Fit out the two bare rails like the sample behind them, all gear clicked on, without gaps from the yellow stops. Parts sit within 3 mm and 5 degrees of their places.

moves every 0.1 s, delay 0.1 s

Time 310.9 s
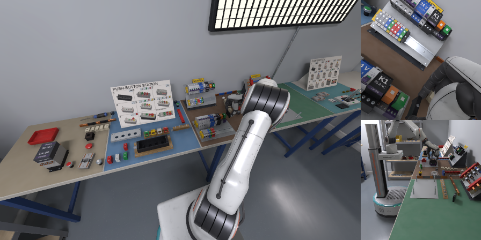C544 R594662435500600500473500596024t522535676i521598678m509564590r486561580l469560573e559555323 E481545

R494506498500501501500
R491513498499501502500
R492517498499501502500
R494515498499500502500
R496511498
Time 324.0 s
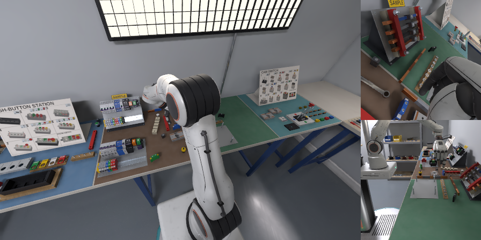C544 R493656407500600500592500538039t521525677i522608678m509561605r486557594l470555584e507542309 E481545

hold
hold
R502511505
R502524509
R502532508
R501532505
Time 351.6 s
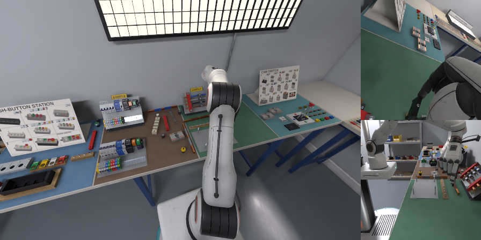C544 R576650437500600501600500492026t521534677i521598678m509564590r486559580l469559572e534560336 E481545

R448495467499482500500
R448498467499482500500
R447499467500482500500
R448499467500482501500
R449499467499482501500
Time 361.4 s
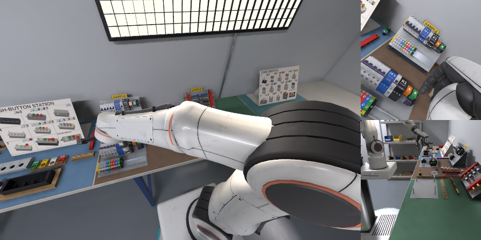C544 R436634346499600500474499597046t522520676i521612678m508561605r486557594l469556584e533530268 E481545

hold
Rl501500500
hold
hold
hold
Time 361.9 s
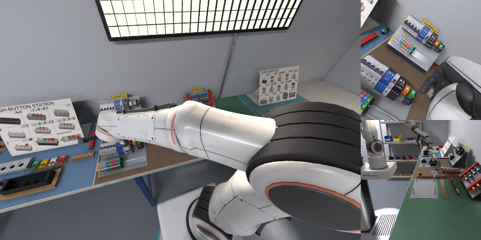C544 R437633346500600500474500597046t522520676i521612678m508561605r486557594l470556585e534530267 E481545

hold
hold
hold
hold
hold
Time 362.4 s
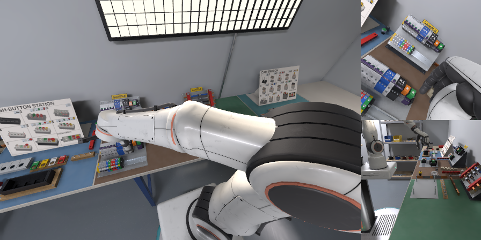C544 R437633346500600500474500597046t522520676i521612678m508561605r486557594l470556585e534530267 E481545

done
